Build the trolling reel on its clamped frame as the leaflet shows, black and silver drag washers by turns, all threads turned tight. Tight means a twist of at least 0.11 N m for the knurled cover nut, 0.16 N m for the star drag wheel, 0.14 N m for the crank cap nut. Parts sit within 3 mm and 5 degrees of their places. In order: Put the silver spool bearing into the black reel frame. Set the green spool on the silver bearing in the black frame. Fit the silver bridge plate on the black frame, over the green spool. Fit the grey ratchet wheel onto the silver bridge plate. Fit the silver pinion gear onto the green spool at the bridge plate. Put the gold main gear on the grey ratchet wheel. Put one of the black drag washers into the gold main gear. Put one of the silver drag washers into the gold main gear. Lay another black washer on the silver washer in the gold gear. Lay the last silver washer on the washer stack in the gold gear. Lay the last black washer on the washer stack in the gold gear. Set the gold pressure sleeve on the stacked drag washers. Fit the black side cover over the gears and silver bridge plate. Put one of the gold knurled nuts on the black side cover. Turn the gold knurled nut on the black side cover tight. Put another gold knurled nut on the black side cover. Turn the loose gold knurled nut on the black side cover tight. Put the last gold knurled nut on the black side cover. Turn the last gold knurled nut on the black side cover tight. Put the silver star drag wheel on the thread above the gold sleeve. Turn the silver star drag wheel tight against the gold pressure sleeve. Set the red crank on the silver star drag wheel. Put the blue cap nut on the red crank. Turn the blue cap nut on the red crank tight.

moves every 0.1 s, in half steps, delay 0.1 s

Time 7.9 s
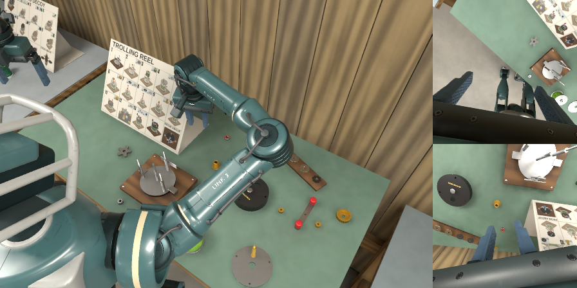C550 R481695430503600509403501526034e520640364 L363648428500600500599500489110e314612376

R546592579508506497500
R545592577506506500500
R545594577506508500500e477544547
R543598576e470546547
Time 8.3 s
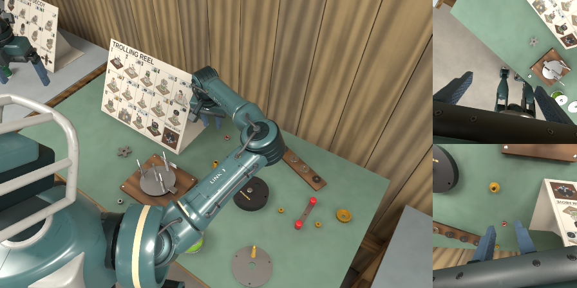C550 R490714446505599513405501530034e517649373 L363648428500600500599500489110e314612376

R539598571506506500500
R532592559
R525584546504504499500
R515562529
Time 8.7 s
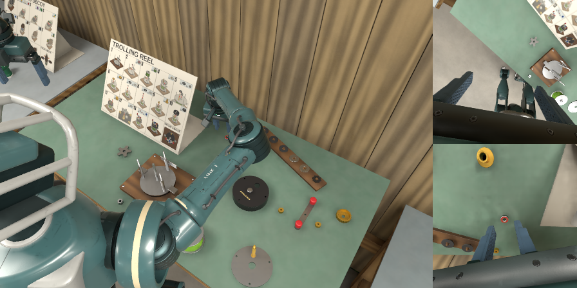C550 R498735459506599515406500534034e510661382 L363648428500600500599500489110e314612376

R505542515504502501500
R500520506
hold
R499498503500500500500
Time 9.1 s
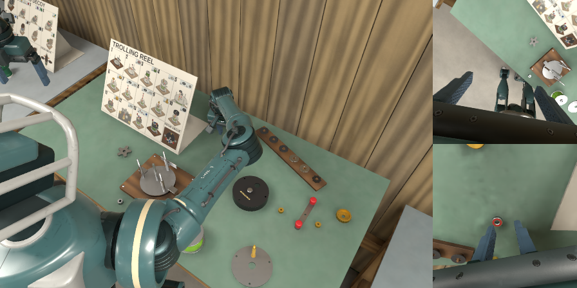C550 R500743462506598516406500535034e508665383 L363648428500600500599500489110e314612376

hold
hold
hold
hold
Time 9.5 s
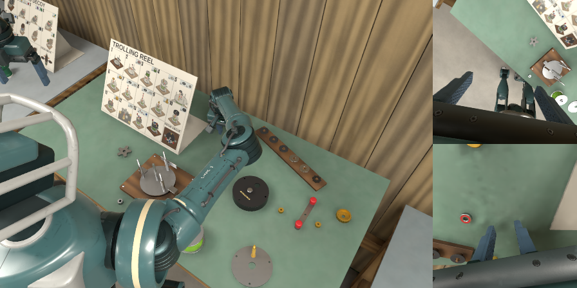C550 R500742462506598516406500535034e508665383 L363648428500600500599500489110e314612376

R508488493498504501500
R520476484495510504500
R544478469488520507500
R562488454483528511500
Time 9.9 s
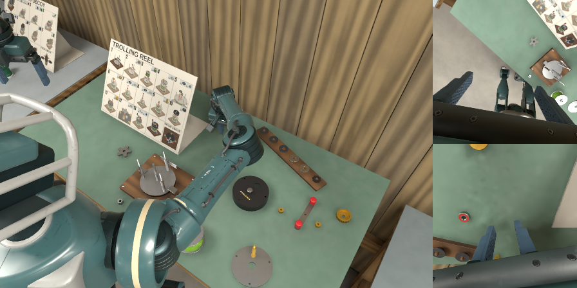C550 R502739460505599513408499539034e510663381 L363648428500600500599500489110e314612376

R565502451482530509500
R556512456486526507500
R534520471491516503500
R517522483494508502500
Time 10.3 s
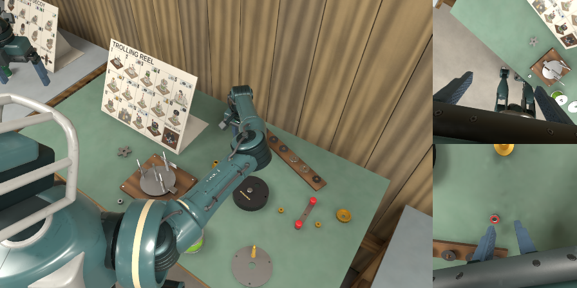C550 R515740451500600501418499557034e514665378 L363648428500600500599500489110e314612376

R506516493
hold
hold
hold
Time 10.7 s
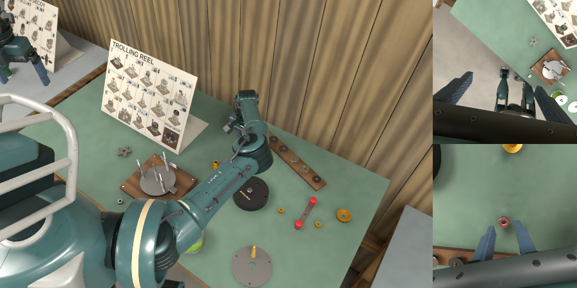C550 R516743449500600500419500558034e514666378 L363648428500600500599500489110e314612376

R499512498
R501526496
R501530496
R501524497
R500512500
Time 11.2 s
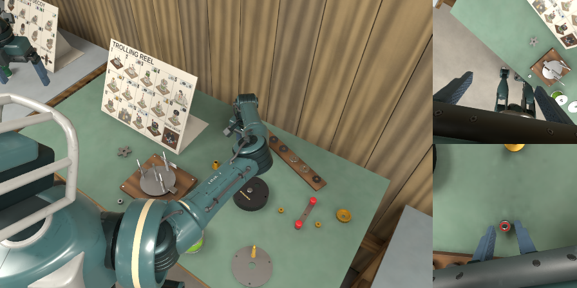C550 R516747449500600500419500558034e514669378 L363648428500600500599500489110e314612376

hold
hold
R500500500500500500481
hold
hold
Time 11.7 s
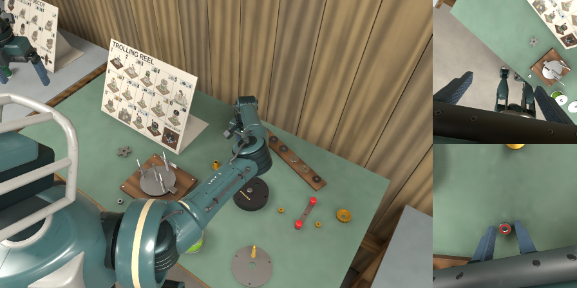C550 R516748449500600500419500558029e514669378 L363648428500600500599500489110e314612376

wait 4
R500500500500500500490
R500496500
R497476499500506500500
R492450496500514500500e507462491
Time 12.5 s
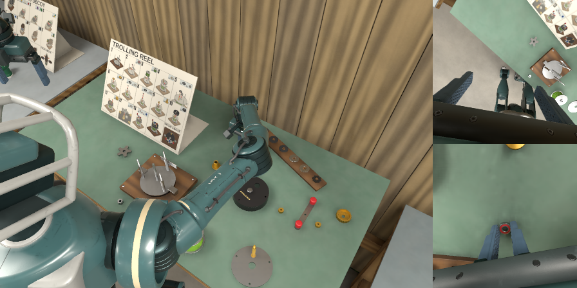C550 R516748449500600500419500558020e515668378 L363648428500600500599500489110e314612376

R473426484500532500500e517444481
R449412472500550500500
R426416461500566500500
R413426455500576500500
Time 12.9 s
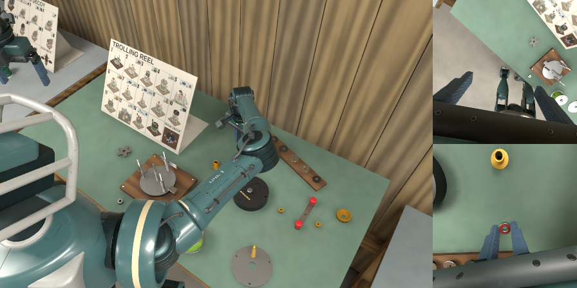C550 R509732445500600501438500578020e519656372 L363648428500600500599500489110e314612376

R406440451500584500500
R401446451500590500500
R399454452498592501500e491454493
R399460452498592501500e483454500
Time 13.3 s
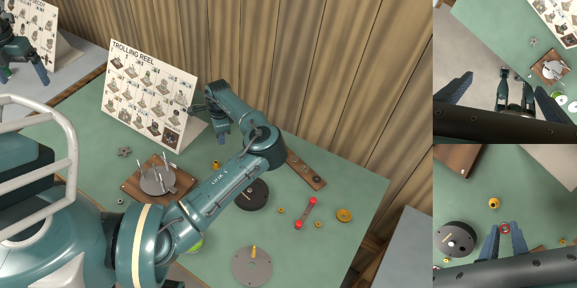C550 R489719434501600501495499600020e519646368 L363648428500600500599500489110e314612376

R397464452500592500500e478456504
R394466449500592500500e471456508
R393470447501588502500e465454510
R391476446501584502500
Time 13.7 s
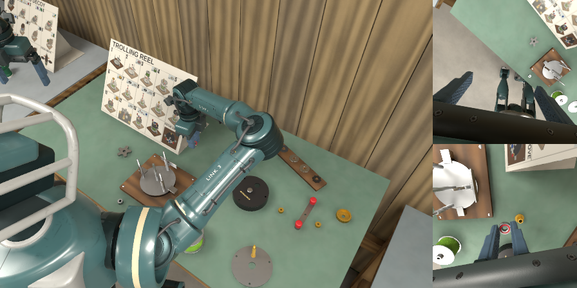C550 R467712424501600500557500582020e513636370 L363648428500600500599500489110e314612376

R393484447500574500500
R399494452500562500500
R419510459500546500500
R445524471501530502500
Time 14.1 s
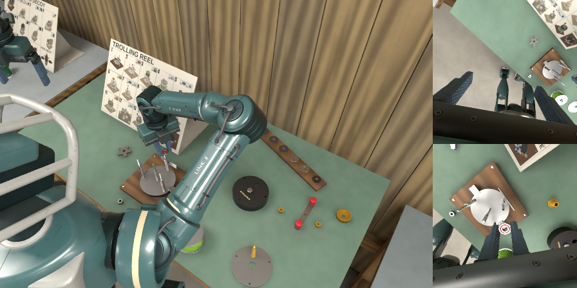C550 R446709413501600500590499544020e503629374 L363648428500600500599500489110e314612376

R471534485501516502500
R490534495e488504513
R497520499
hold
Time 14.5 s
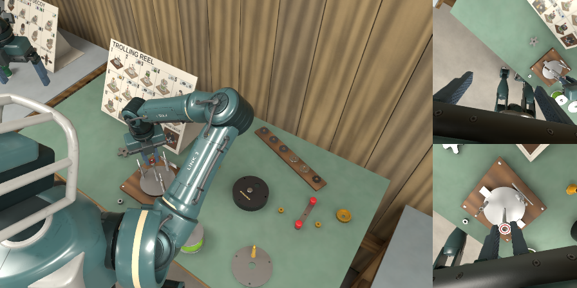C550 R440716410500600500594500535020e499629377 L364648428500600500599500489110e314612376

R500500500
hold
R501502502
R499504503
R498508505
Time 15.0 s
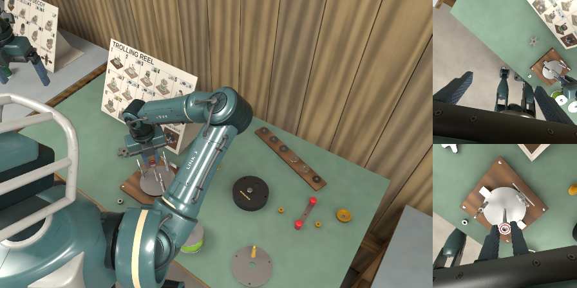C550 R440716410500600500594500535020e499630378 L363648428500600500599500489110e314612376

R499510503
R500510500
R500510500
R500512500
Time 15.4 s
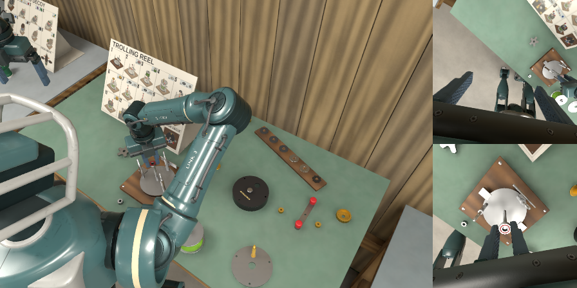C550 R440718410500600500594499535020e499631379 L364648428500600500599500489110e314612376

R500512500
R500512500
hold
hold
